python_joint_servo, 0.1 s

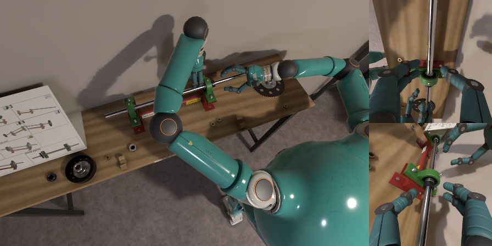R joints 104 54 -56 118 -118 39 -123, 521 109 137, 36 85 -38, 55 14 83, 51, tips 0 -35 146, 12 33 147, -12 33 146. L joints 140 74 -83 84 -68 105 43, 548 254 182, 0 -1 -100, 100 0 0, 40, tips 0 29 145, 12 -28 146, -12 -28 146. Torso joints 332. Base. Camera 96 463 841, 39 -16 -91, -35 -94 1
right.servo_j([1.808, 0.948, -0.985, 2.059, -2.061, 0.677, -2.143])
right.gripper.move(0.051)
right.move_thumb(0.000, -0.035, 0.146)
right.move_index(0.012, 0.033, 0.147)
right.move_middle(-0.012, 0.033, 0.146)
left.servo_j([2.446, 1.291, -1.451, 1.466, -1.195, 1.830, 0.748])
left.gripper.move(0.040)
left.move_thumb(0.000, 0.029, 0.145)
left.move_index(0.012, -0.028, 0.146)
left.move_middle(-0.012, -0.028, 0.146)
torso.move(0.332)
base.move(0.000, 0.000, 0.000)

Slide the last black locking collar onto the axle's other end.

right.servo_j([1.890, 0.987, -1.027, 2.051, -1.945, 0.677, -2.339])
right.gripper.move(0.052)
right.move_thumb(0.000, -0.036, 0.146)
right.move_middle(-0.012, 0.034, 0.147)
left.servo_j([2.445, 1.290, -1.451, 1.466, -1.195, 1.829, 0.748])
